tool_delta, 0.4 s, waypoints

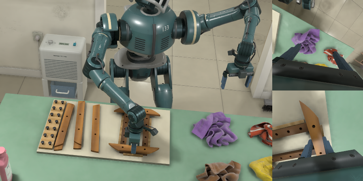R 78 1389 1202, 0 100 0, -7 0 -100, 34. L 544 1200 1450, 0 100 0, 98 0 18, 110. Base. Camera 2218, 4 66 75, 100 -6 0

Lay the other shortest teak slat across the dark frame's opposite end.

R500500500500500500515 L500500500 B500500500
